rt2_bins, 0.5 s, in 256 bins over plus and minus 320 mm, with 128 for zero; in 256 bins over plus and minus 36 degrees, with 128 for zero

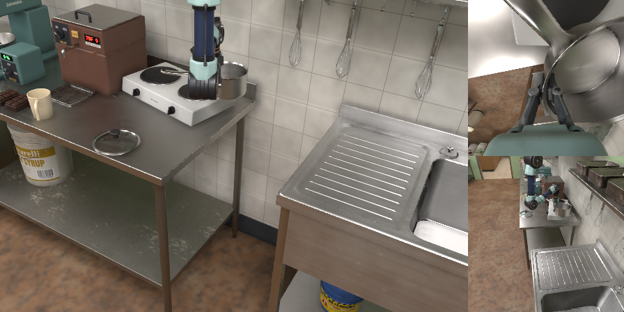R 63 246 149, 4 1 -100, 75 66 4, 5. Base. Camera -174 -1373 932, 17 81 -56, 98 -18 4

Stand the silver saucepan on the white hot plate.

0 98 164 128 127 128 169 255 128 128 128
